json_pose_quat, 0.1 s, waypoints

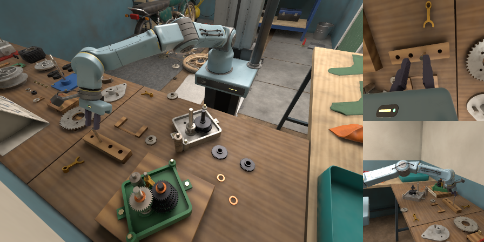R 818 -205 126, 50 2 -87, 3 -100 -1, 28. Base. Camera 1006 273 538, -60 -35 -72, -48 88 -3
{"arm": {"position": [0.818, -0.205, 0.126], "rotation": [0.006, -0.966, -0.014, -0.256], "gripper": 0.028}, "base": [0.000, 0.000, 0.000]}

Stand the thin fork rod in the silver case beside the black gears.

{"arm": {"position": [0.818, -0.205, 0.120]}}
